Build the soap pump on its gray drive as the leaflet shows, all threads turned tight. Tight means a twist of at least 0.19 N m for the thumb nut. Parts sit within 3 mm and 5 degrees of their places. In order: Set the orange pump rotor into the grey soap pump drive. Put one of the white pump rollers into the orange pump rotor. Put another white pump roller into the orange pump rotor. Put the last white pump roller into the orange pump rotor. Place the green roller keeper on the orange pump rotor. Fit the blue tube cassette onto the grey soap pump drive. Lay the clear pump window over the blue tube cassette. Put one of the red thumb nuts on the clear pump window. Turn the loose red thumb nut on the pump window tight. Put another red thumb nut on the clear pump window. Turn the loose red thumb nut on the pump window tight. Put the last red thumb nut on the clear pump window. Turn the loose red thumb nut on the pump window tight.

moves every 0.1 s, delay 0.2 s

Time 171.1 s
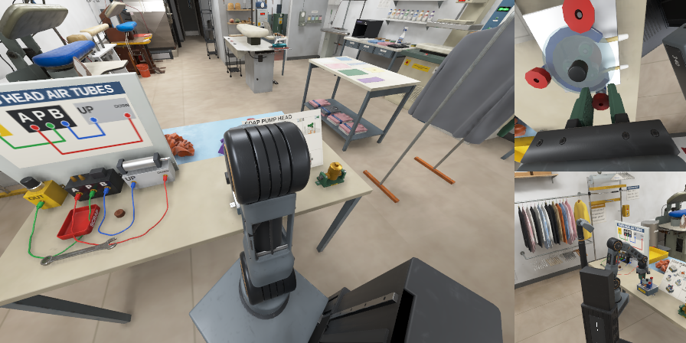C546 R486638360500600499529499404025e505539294 E452545

R500503500
R500502500
R500503500
R500504500
hold
hold
R500503500
hold
hold
R500500500
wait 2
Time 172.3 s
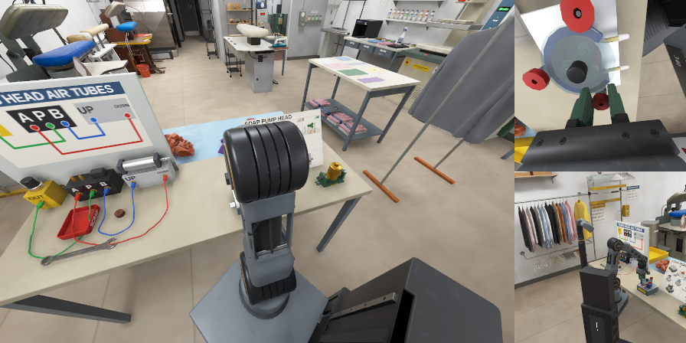C546 R486639361500600499529499404025e504539295 E452545

hold
hold
R500500500500500500510
R500500500500500500509
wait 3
R497500500
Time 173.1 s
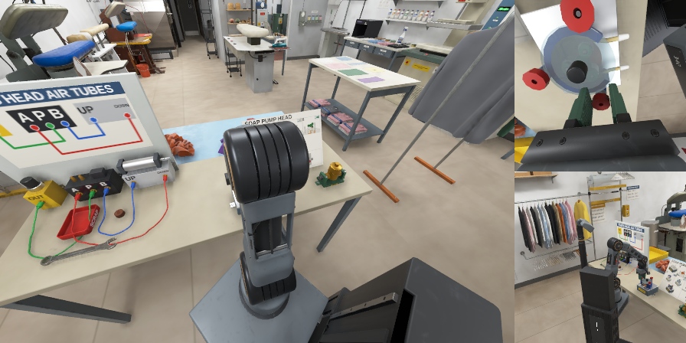C546 R486639360500600499529499404033e504539294 E452545

R494499499500500500480
R495499499
hold
hold
hold
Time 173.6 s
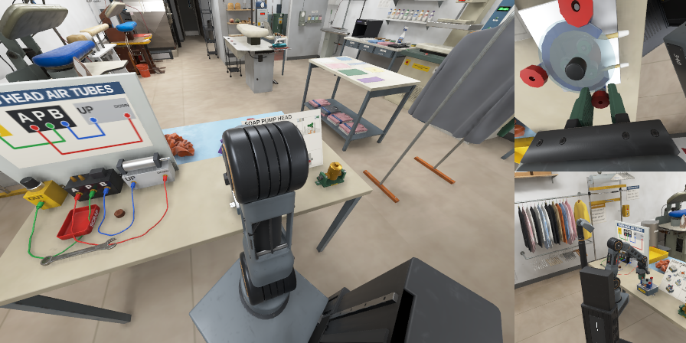C546 R484639360500600499529499404026e504539294 E452545

hold
R498499500500523500500
R498499500500546500500
R498499500500557500500
R498499501500557500500
R498499501500557500500
R498499502500558500500
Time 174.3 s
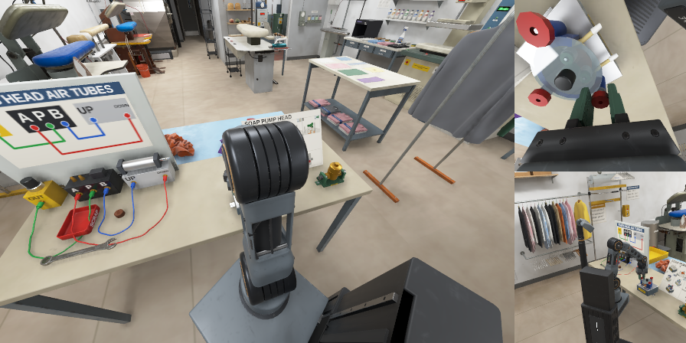C546 R485639360500600499478499402026e504539294 E452545

R498499502500558500500
R498499503500558500500
R498499503500557500500
R499499503500558500500
R499499503500558500500
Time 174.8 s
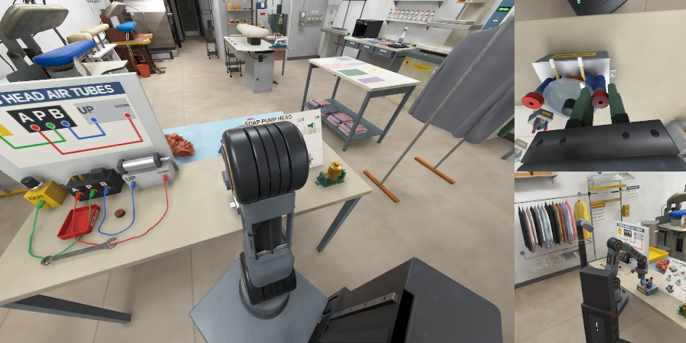C546 R484639359500600499405499468026e504539295 E452545

R500499503500558499500
R500499503500558499500
R501499503500558499500
R501499503500558499500
R502499502500557499500
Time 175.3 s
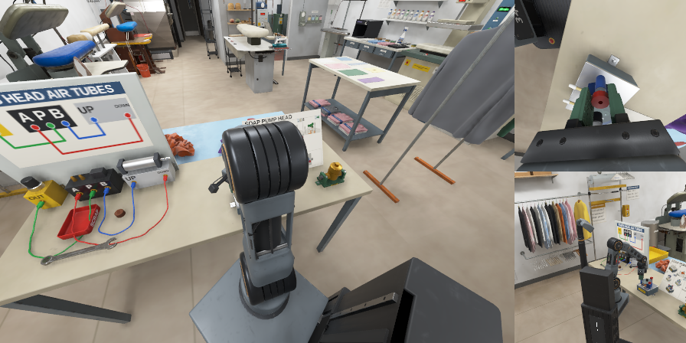C546 R484639360499600498424500565026e504539295 E452545

R502499502500557498500
R502499501499558498500
R502499501499558499500
R502499500499558499500
R502499500499558499500
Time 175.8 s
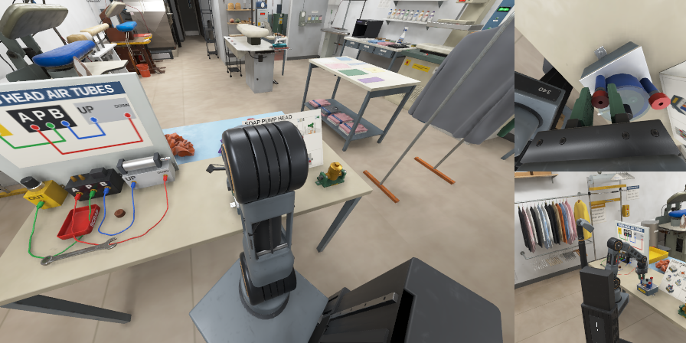C546 R484639360499600499516501599026e504539295 E452545

R502499499499555499510
R502499499499534500509
R502498499499514500500
hold
hold
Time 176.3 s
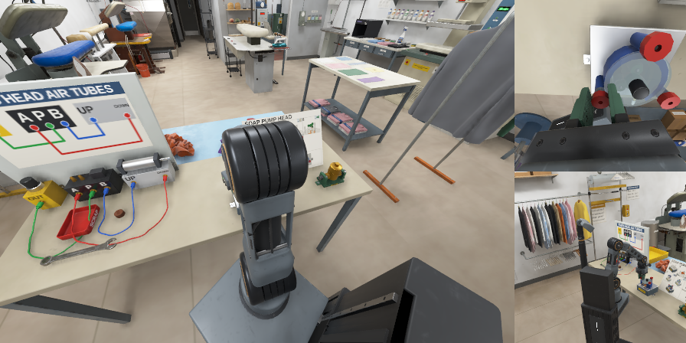C546 R484639360499600499588501548025e504539294 E452545

hold
R499501500500496500500
R500501500500478500500
R500500500500459500500
R500500500500448500500
